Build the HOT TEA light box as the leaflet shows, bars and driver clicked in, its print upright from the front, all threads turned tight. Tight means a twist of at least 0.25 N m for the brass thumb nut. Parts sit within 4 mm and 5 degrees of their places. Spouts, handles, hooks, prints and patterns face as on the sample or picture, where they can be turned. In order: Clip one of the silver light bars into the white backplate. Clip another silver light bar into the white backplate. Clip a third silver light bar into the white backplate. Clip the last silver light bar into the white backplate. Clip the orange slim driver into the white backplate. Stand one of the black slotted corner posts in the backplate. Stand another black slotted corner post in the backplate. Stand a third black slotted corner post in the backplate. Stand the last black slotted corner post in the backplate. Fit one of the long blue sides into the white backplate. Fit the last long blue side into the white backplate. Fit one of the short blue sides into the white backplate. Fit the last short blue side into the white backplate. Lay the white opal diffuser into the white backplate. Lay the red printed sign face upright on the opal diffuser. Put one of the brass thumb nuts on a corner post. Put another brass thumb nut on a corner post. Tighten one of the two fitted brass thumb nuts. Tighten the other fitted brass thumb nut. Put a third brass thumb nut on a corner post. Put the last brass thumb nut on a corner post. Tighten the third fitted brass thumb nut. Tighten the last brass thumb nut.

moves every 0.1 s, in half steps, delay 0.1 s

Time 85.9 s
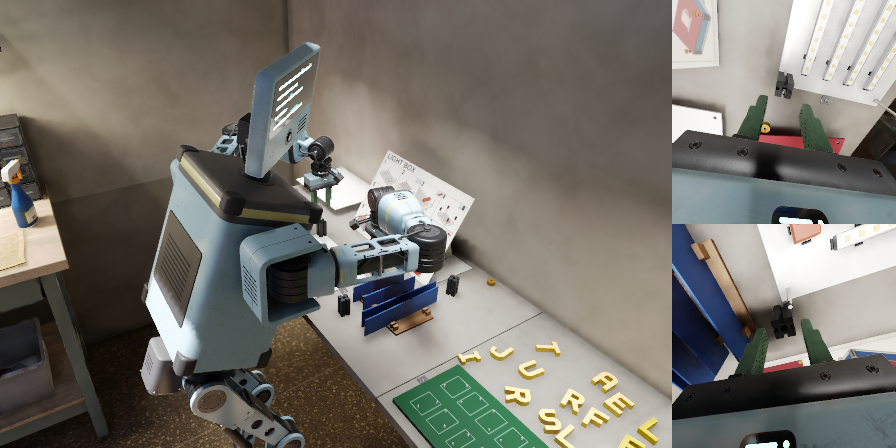C531 R535729581500600500454500589043e555667507 L488714641500600500416500446041e415662665

R500532500
R500520500
R500510500
hold
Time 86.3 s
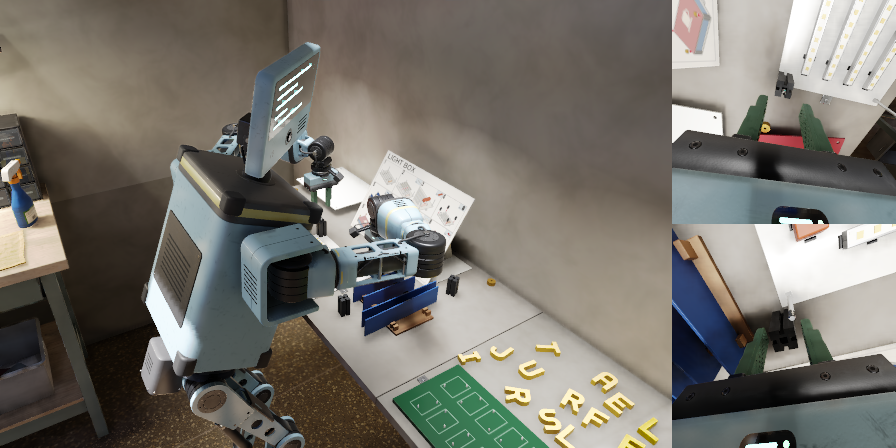C531 R535735581500600500454500589043e555670507 L488713641500600500416500446041e415662665

hold
R500500500500500500460
R500500500500500500460
R500500500500500500467
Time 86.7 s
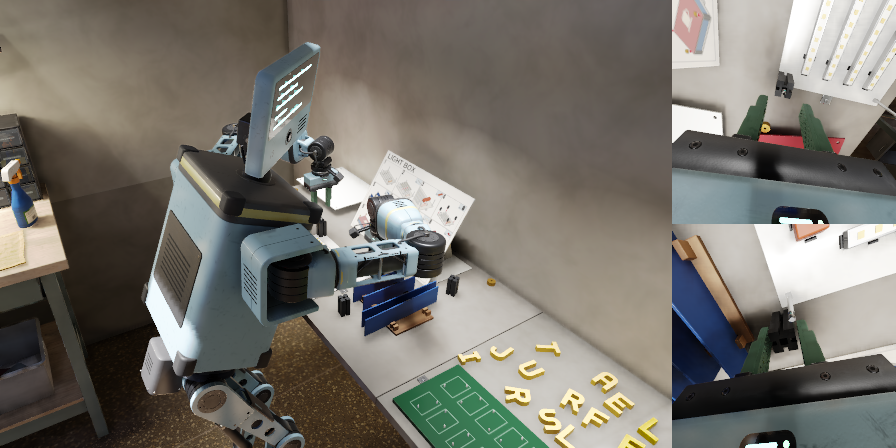C531 R535736581500600500454500589027e555671507 L488713641500600500416500446041e415662665

hold
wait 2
R500490500
R500478500
R500458500
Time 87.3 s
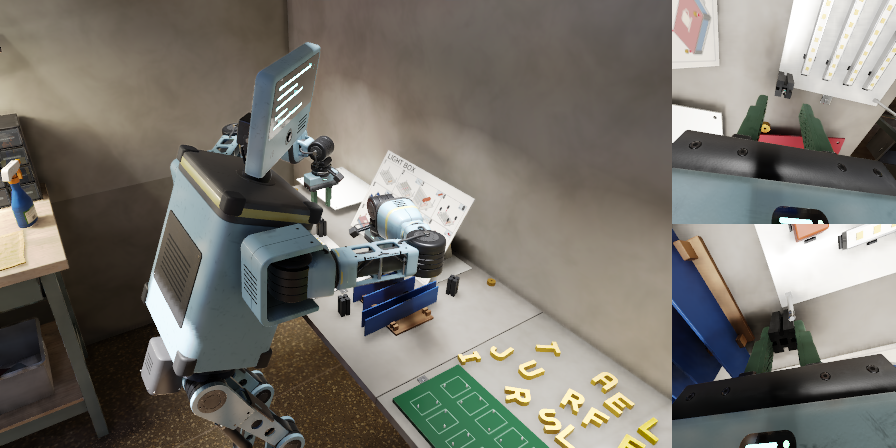C531 R535734581500600500454500589026e555670507 L488713641500600500416500446041e415662665

R496440500
R488420501500498500500e500454502
R480416498498494500500e498450504
R472426499500492500500
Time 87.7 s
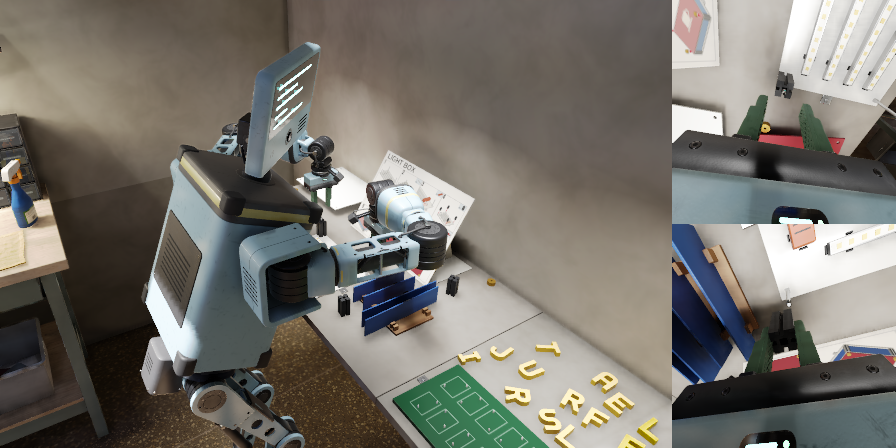C531 R533720581500600501453500588026e555664507 L488713641500600500416500446041e415662665

R468450498500492500500
R472476499500492500500
R478496498
R486508498
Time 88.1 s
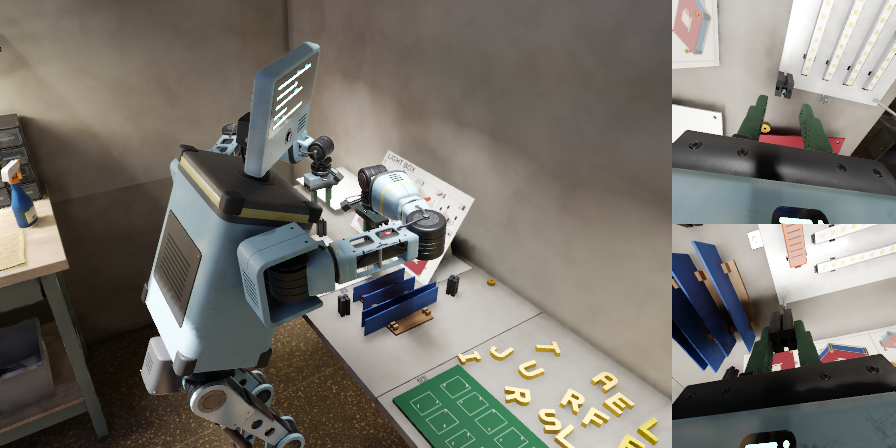C531 R527711581500600500448500585026e554658508 L488713641500600500416500446041e415662665

R494510499500498500500
hold
R500502500
hold
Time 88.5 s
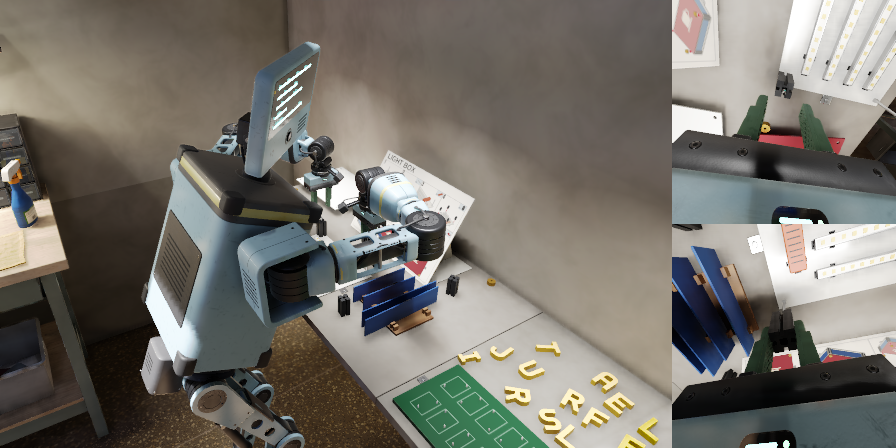C531 R526713581500600500447500585026e554659509 L488713641500600500416500446041e415662665

hold
R500502500
R500506500
R500510500
R500512500
R500512500
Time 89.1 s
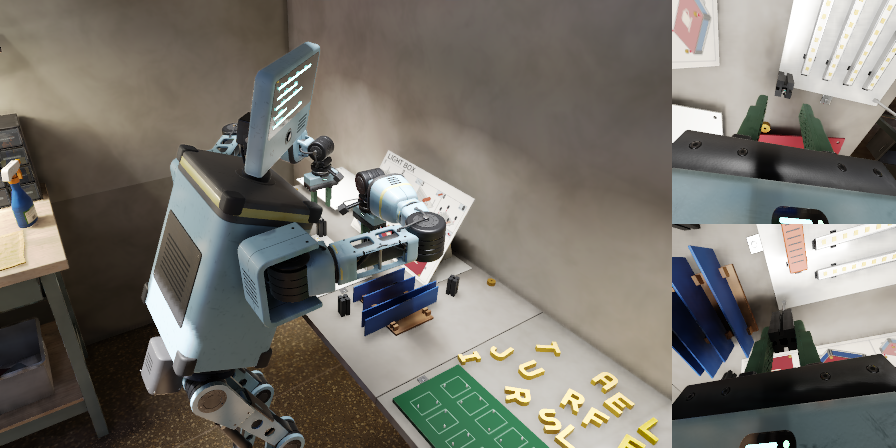C531 R526714581500600500447500585026e554660509 L488713641500600500416500446041e415662665

R500512500
R500510500
R500506500
hold
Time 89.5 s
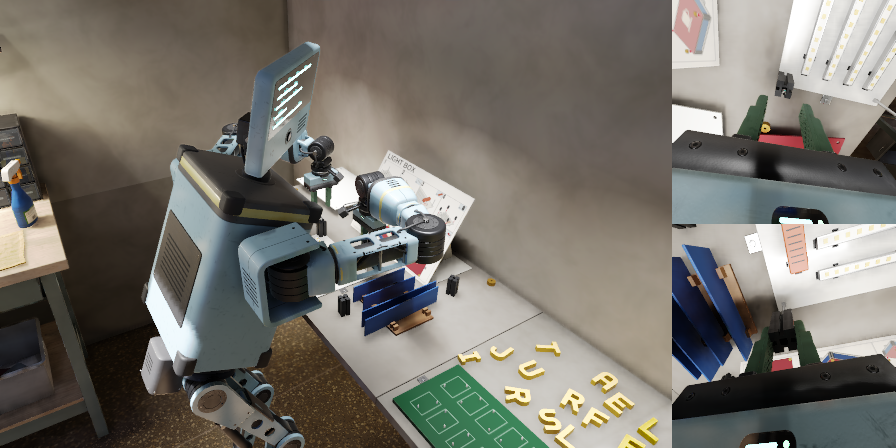C531 R526717581500600500447500585026e554661509 L488713641500600500416500446041e415662665

hold
R500508500
R500518500
R500534500
R500546500
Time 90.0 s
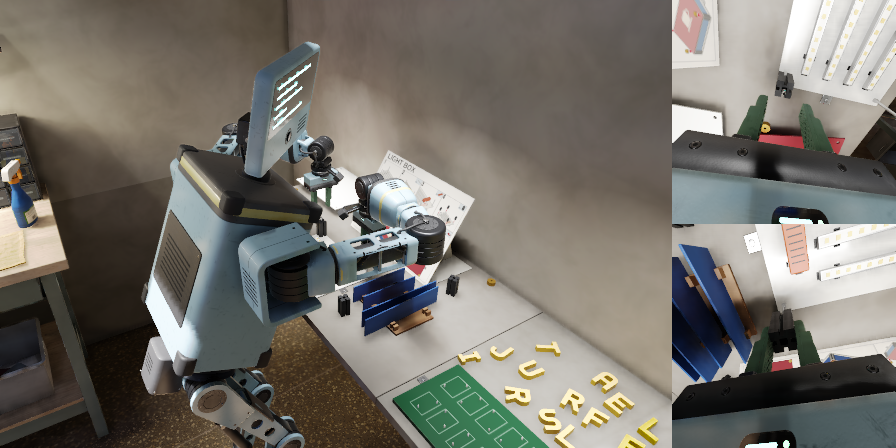C531 R526719581500600500447500585026e554662509 L488713641500600500416500446041e415662665

R500550500e500520502
R500550500
R500540502
R500532500
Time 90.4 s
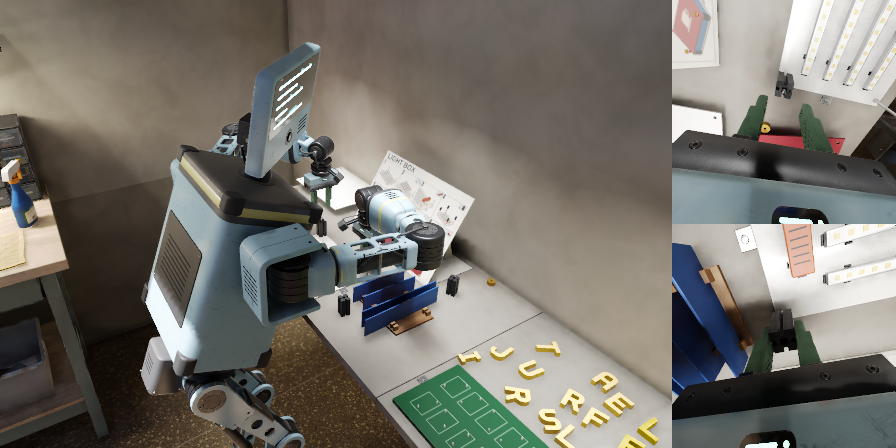C531 R526729581500600500447500585026e554667509 L488713641500600500416500446041e415662665

R500522500
R500512500500500500515
R500504500
R500502500
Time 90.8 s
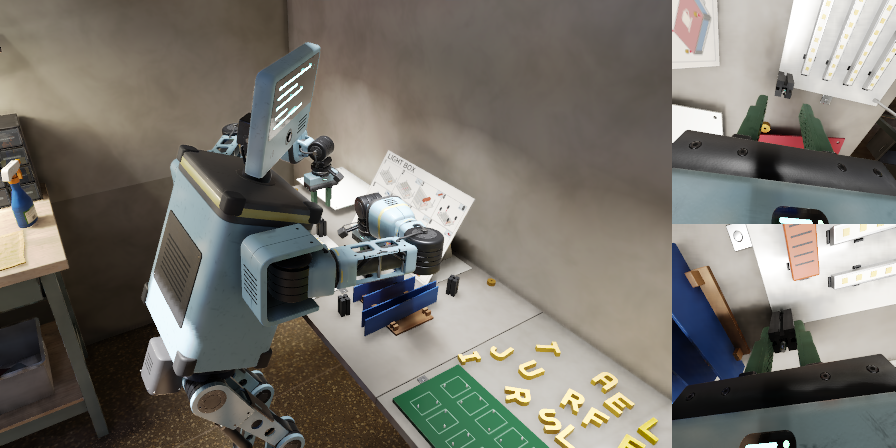C531 R526734581500600500447500585028e554670509 L488713641500600500416500446041e415662665

hold
hold
hold
R500488500
R500476500
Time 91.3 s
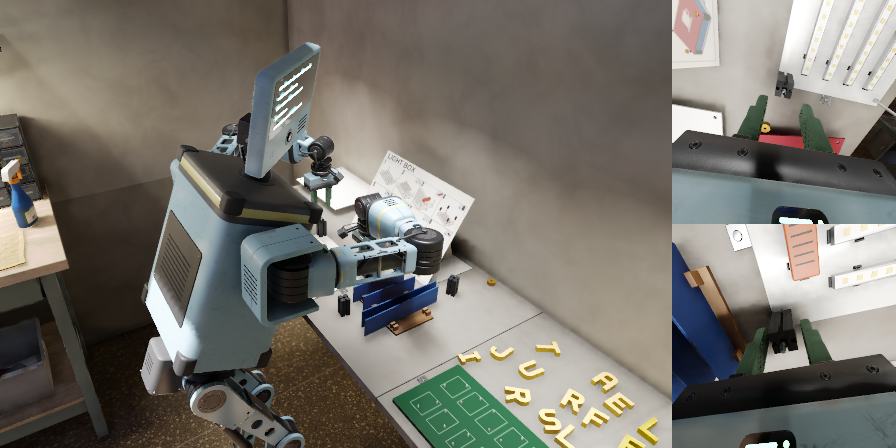C531 R526735581500600500447500585041e554670509 L488713641500600500416500446041e415662665

R506456499500504500500
R515442496500508502500
R529436491502516504500
R544442487504522504500e514468465
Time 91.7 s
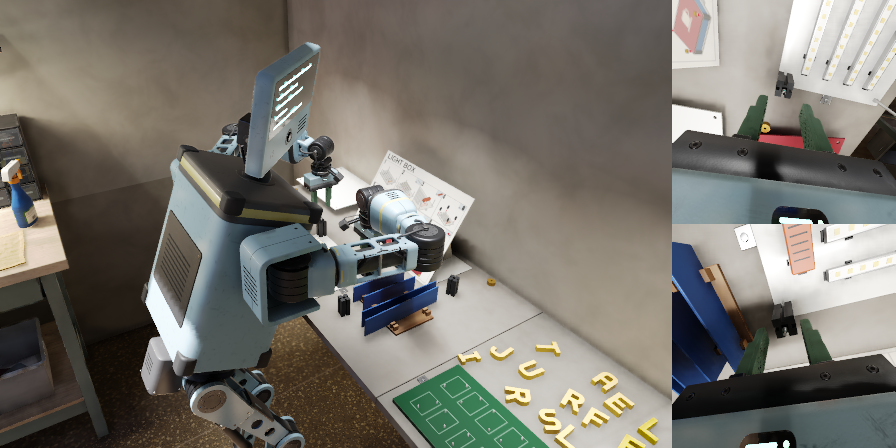C531 R527726580500600500449500586041e555666508 L488713641500600500416500446041e415662665

R558450482503530506500e515472457
R567460479503534508500
R569472478503536508500
R571478478501536508500
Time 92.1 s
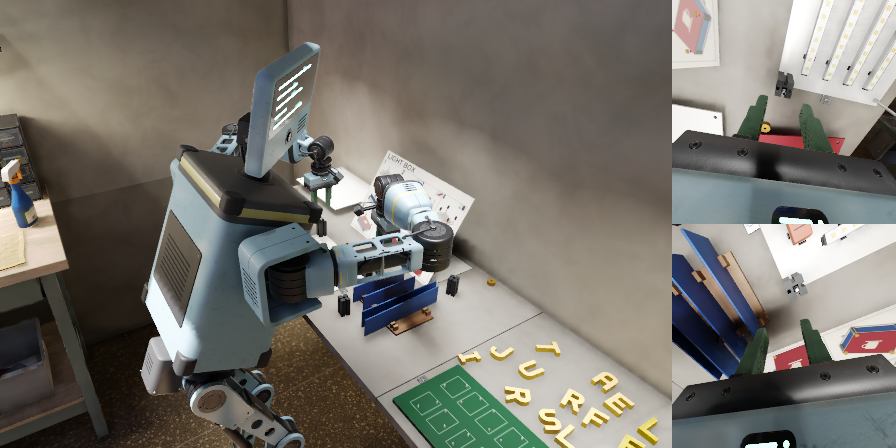C531 R539715577496600503468496595041e558661500 L488713641500600500416500446041e415662665

R571482480501536508500
R571486480501536508500
R573492478501538510500
R571498478501536510500
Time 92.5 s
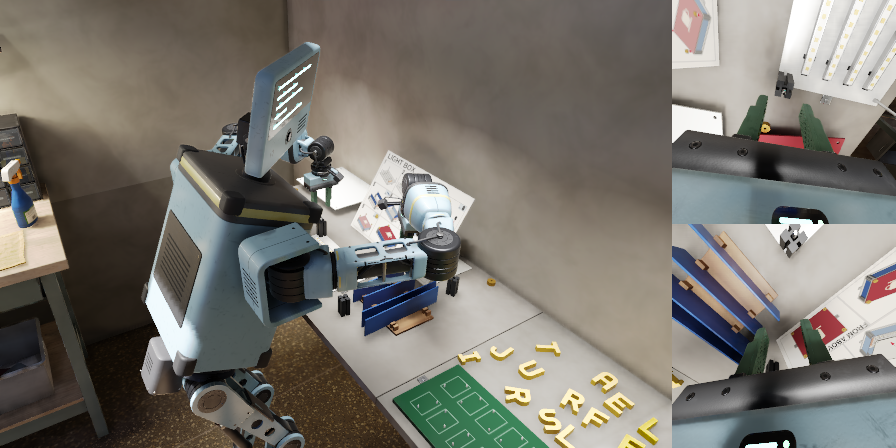C531 R554711572490599506495493600041e560661492 L488713641500600500416500446041e415662665

R571504478499536510500
R571508480499536510500e502502484
R571514482499536510500
R571518480499536510500
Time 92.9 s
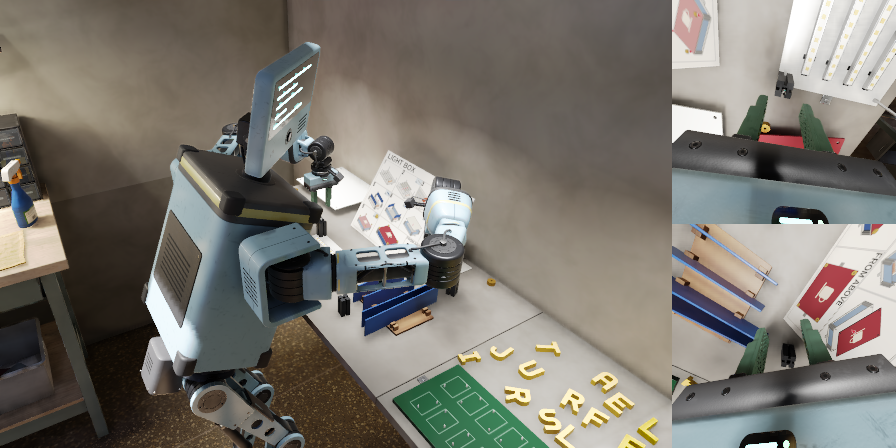C531 R569711568485598510523494597041e561662487 L488713641500600500416500446041e415662665

R569526478499534510500
R565530481499532510500
R552534484497528508500
R539532490497520506500
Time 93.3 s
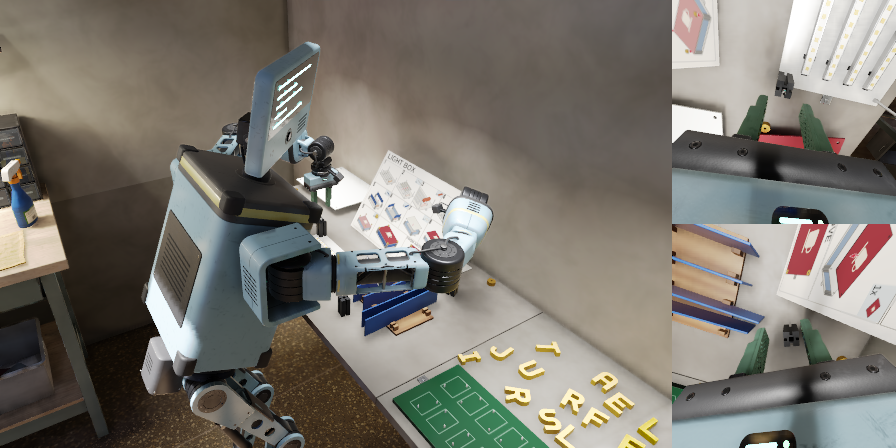C531 R584716563480597513547498588041e561665487 L488713641500600500416500446041e415662665

R523526495500512502500
R510518497
hold
R500502500500500500500
